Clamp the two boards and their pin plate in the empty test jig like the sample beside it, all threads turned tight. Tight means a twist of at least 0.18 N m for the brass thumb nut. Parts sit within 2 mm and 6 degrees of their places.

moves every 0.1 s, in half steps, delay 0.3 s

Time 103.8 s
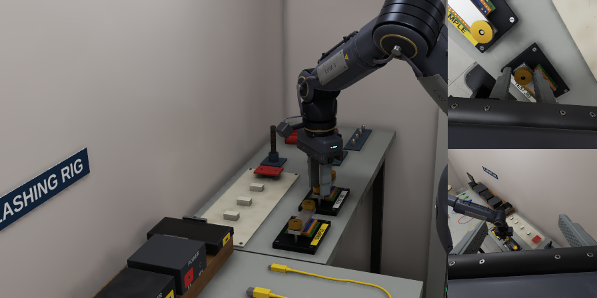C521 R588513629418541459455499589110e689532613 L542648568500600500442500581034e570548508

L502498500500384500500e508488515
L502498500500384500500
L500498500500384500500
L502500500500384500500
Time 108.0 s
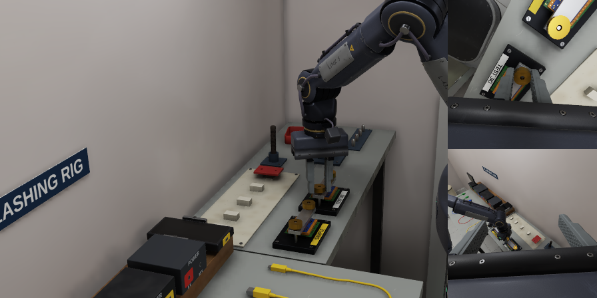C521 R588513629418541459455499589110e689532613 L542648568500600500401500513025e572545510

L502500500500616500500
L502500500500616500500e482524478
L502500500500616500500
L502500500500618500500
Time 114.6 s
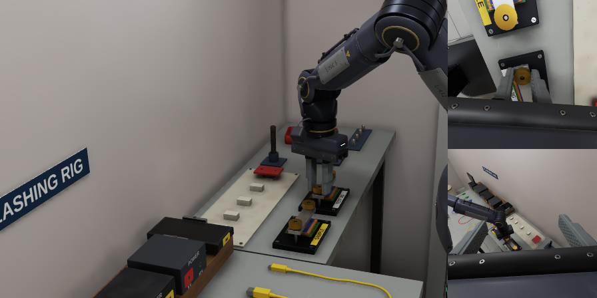C521 R588513629418541459455499589110e689532613 L542648568500600500441500581025e569548507

L502500500500614500500
L502500500500614500500
L502500500500612500510e481530481
L502500500500594500509
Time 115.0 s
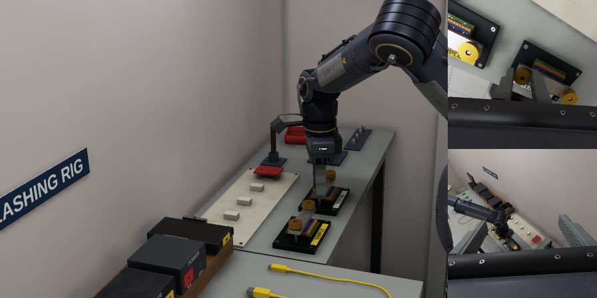C521 R588513629418541459455499589110e689532613 L542648568500600500522500598025e566553503

L502500500500572500500
L502500500500540500500
hold
L502498500
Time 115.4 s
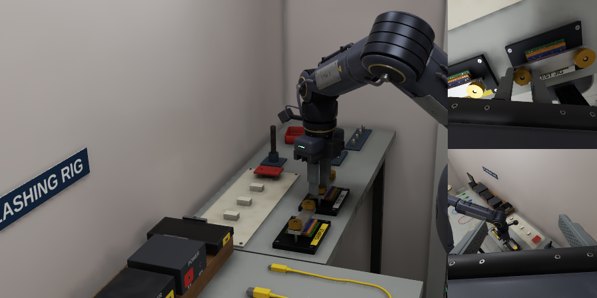C521 R588513629418541459455499589110e689532613 L542648568500600500581500559029e563558499

hold
hold
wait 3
L502498502
hold
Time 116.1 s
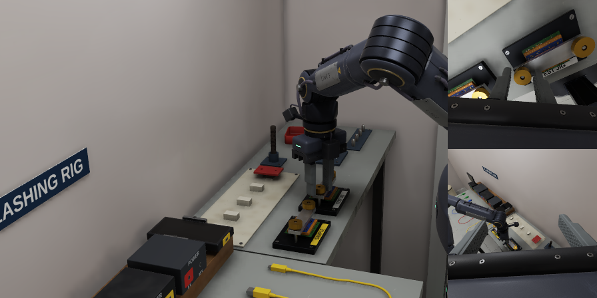C521 R588513629418541459455499589110e689532613 L542648568500600500584500555034e563559499

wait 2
L502498500500472500500
L502498500500440500500
L502500500500414500500
L502500500500396500500e513480516
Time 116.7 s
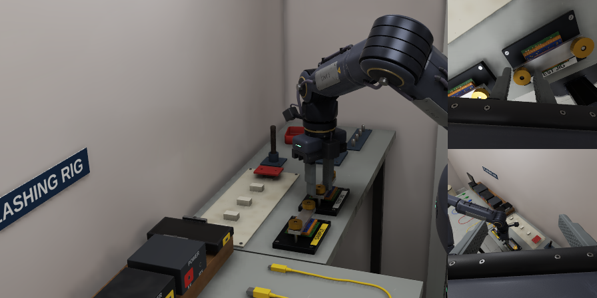C521 R588513629418541459455499589110e689532613 L543648568500600500582500557034e563558500

L502498500500390500500
L500498500500386500500
L500498500500388500500
L502498500500388500500
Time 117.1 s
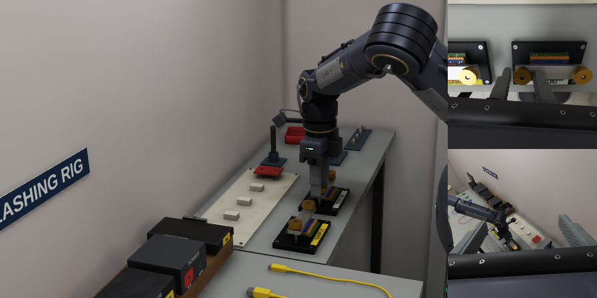C521 R588513629418541459455499589110e689532613 L543648568500600500528500596034e566553503

L502498500500388500500
L502498500498388500500e511486517
L502498500500388500500
L502500498500388500500
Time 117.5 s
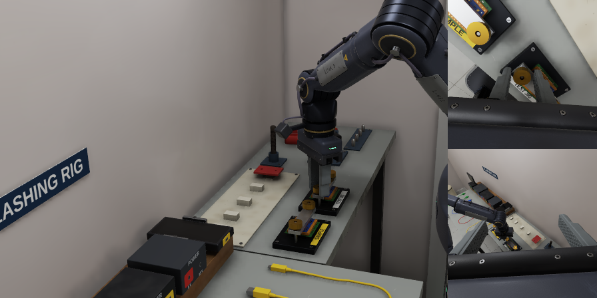C521 R588513629418541459455499589110e689532613 L542648568500600500445500584034e569548508

L502498500500388500500
L502498500500384500500
L502498500500386500500
L502500500500386500500
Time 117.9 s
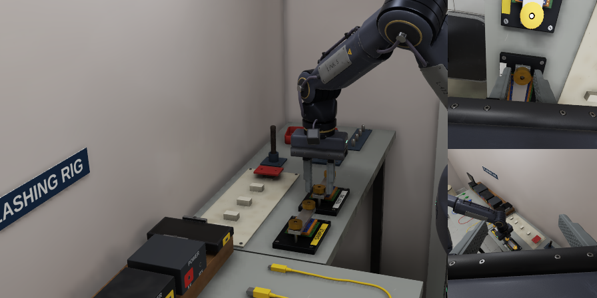C521 R588513629418541459455499589110e689532614 L542648568500600500401500514034e572545511

L502500500500388500500
L502498500500388500500e508490513
L502498500500388500500
L502498500500386500500
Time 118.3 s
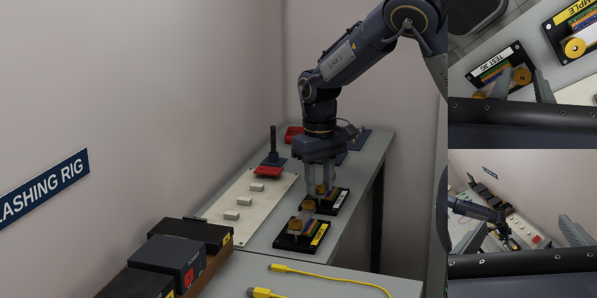C521 R588513629418541459455499589110e689532614 L543648568500600500425500434034e575541516

L502498502500386500500
L502498500500384500500
L502500500500388500500
L502500500500390500483
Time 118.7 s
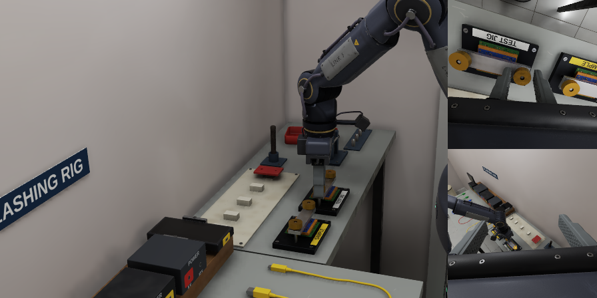C521 R588513629418541459455499589110e689532613 L543648568500600500501500400034e577539519

L502498500500406500500e505496509
L502498500500426500500
L500500498500460500500
L502500498
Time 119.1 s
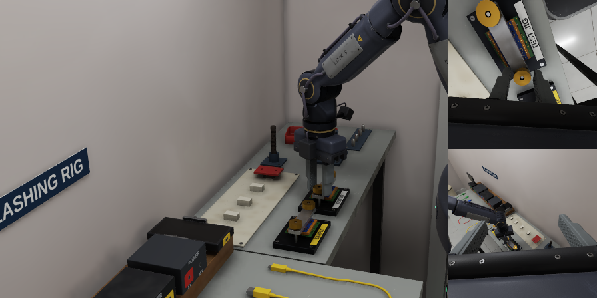C521 R588513629418541459455499589110e689532613 L543648568500600500575500433033e579537523

hold
L502500498500500500500
L502500498500500500490
hold
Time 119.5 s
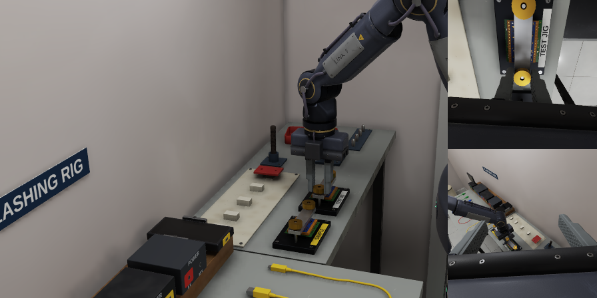C521 R588513629418541459455499589110e689532613 L543648568500600500589500455025e580537523

hold
L502500498500530502500
L502500498500562502500
L502500498500586500500
L502500498500604500500
L500500498500614500500
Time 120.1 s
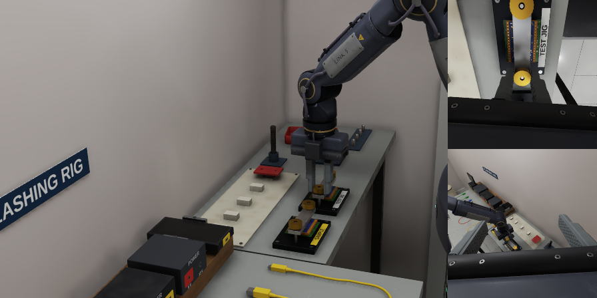C521 R588513629418541459455499589110e689532613 L543648568500600500581500442024e579538522

L500500498500616500500
L500500500500612500500
L500500500500614500500e486514478
L500500500500612500500
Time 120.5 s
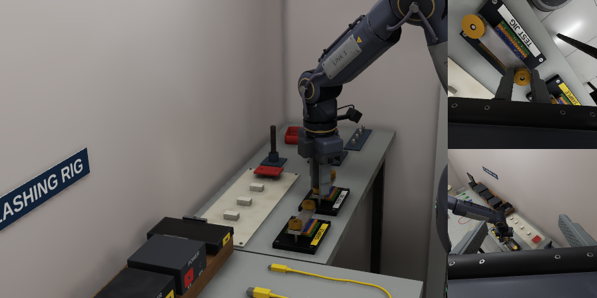C521 R588513629418541459455499589110e689532613 L543648568500600500517500401024e577539519

L500500500500614500500
L500500502500614500500
L500500502500614500500
L500500502502614500500
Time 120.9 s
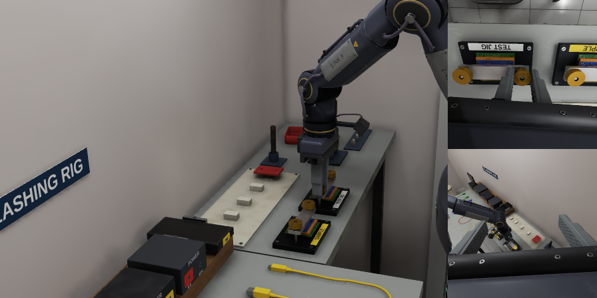C521 R588513629418541459455499589110e689532614 L543648568500600500437500423024e575542515

L501500504502614500500e482518478
L501500504500614500500
L503500504500614500500
L503500504500614500500
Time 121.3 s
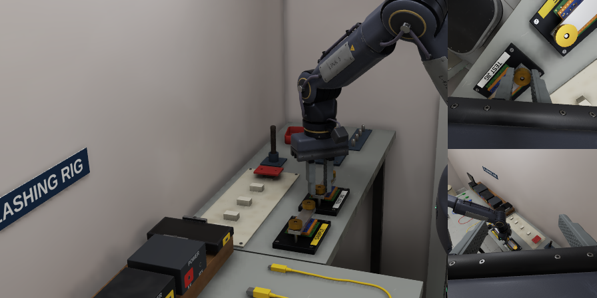C521 R588513629418541459455499589110e689532614 L542648568500600500400500498024e572545511

L503500504500612500500
L505500503500614498500e480524479
L505500503500614498500
L505500503500614498500
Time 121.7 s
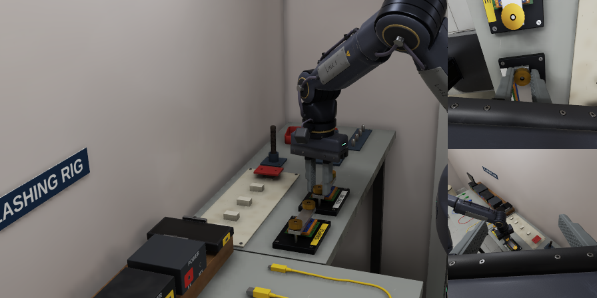C521 R588513629418541459455499589110e689532613 L542648568500600499433500574024e569548507

L504500501500612500500
L506500501500614500500
L506500501500612498510e482530478
L506500499500596498500
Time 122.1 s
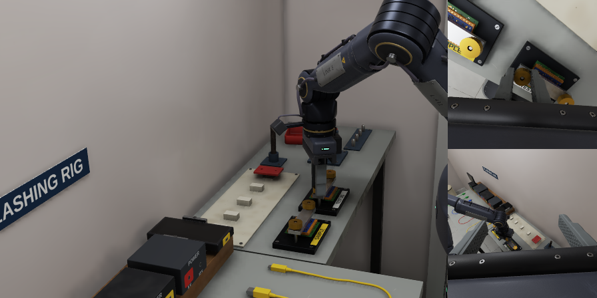C521 R588513629418541459455499589110e689532613 L542648568500600499511501599024e566553503

L504500499500572500500
L504498501500542500500
hold
hold
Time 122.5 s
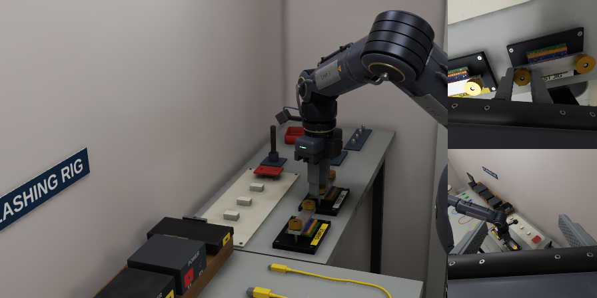C521 R588513629418541459455499589110e689532614 L542648568500600500577501564034e563558500

L502500500
hold
hold
hold
L502498500500472500500
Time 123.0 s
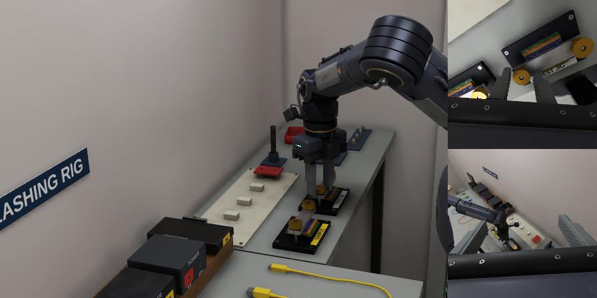C521 R588513629418541459455499589110e689532614 L543648568500600500584500555034e562559499

L500498500500440500500
L500498500500414500500
L502498500500396500500e512478514
L502498500500390500500
L502500500500388500500
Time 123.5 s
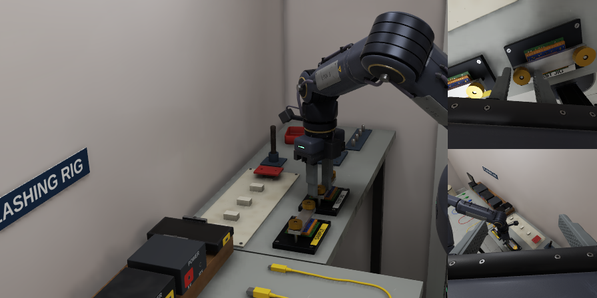C521 R588513629418541459455499589110e689532614 L543648568500600500563500577034e564556502

L500498500500388502500
L500498500500388502500
L502498500500384500500
L502498500500384500500e511486517
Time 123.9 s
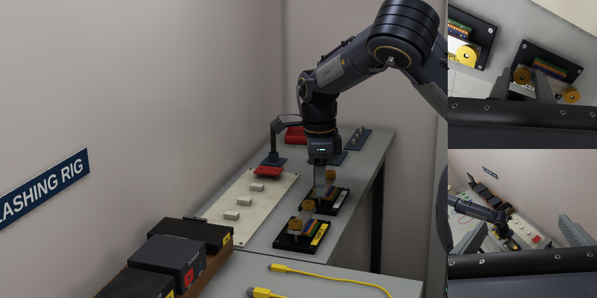C521 R588513629418541459455499589110e689532613 L543649568500600500486500599034e567551505

L502498500500388500500
L502500498500384500500
L502498500500386500500
L502498500500386500500
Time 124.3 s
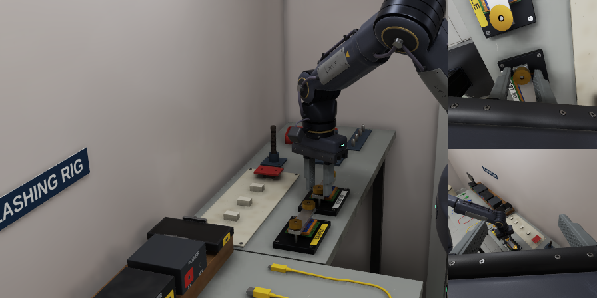C521 R588513629418541459455499589110e689532613 L542648568500600500415500553034e570547509

L502498500500388500500
L502498498500386500500
L502498498500386500500
L502500500500388500500e506492513
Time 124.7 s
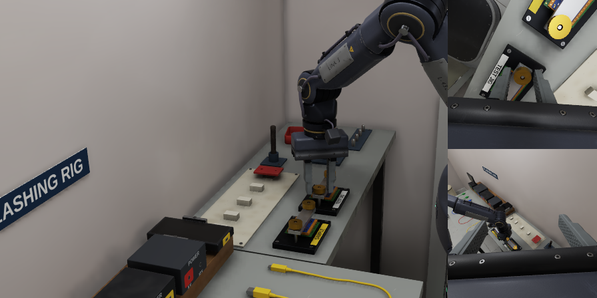C521 R588513629418541459455499589110e689532613 L542648568500600500404500471034e574543514

L502500500500384500500
L502498500500386500500
L502498502500386500500
L502498500500388500500
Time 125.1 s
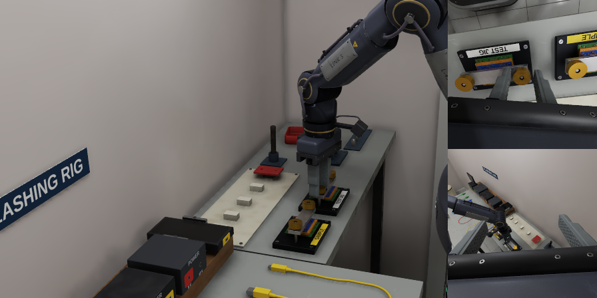C521 R588513629418541459455499589110e689532613 L543648568500600500459500409034e576541517

L502498500500386500500
L502498500500388502482
L500500500500406502500
L502500500500428500500
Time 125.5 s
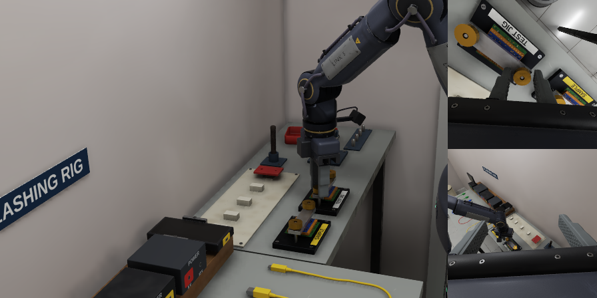C521 R588513629418541459455499589110e689532613 L543648568500600500543500410034e578538521

L502498500500460500500
L502498500500484500500
L502498500500498500500
hold
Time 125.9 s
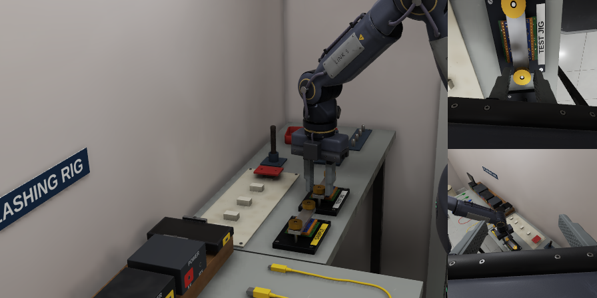C521 R588513629418541459455499589110e689532613 L543648568500600500588500452026e580537524

hold
hold
L502498500500528500500e494504489
L502498500500558500500
L502498500500584500500
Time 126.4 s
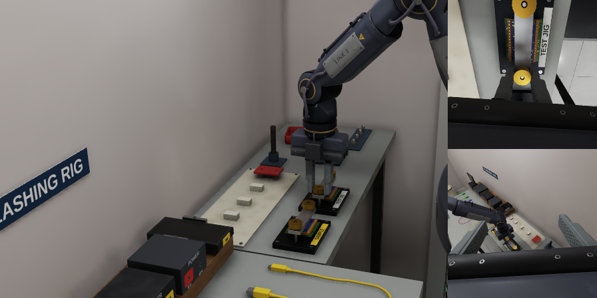C521 R588513629418541459455499589110e689532613 L542648568500600500589500455025e580537524

L502498500500602500500
L502498500500608500500
L502498500500608500500
L500498500500608500500
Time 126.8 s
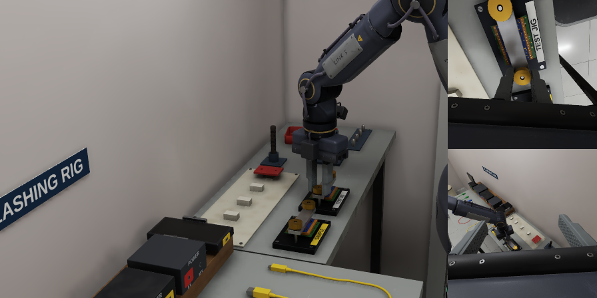C521 R588513629418541459455499589110e689532613 L543648568500600500557500418025e578538521

L500498500500612500500
L500498500500608500500e485514480
L500498500500612500500
L500498500500610500500
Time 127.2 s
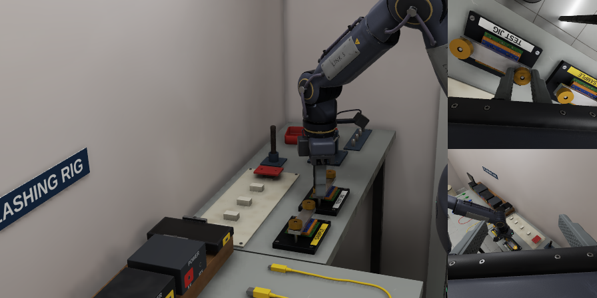C521 R588513629418541459455499589110e689532613 L543648568500600500480500402025e576540517

L500498502500608500500
L502498502500610500500
L502498502500608500500
L502498502500608500500e487518480
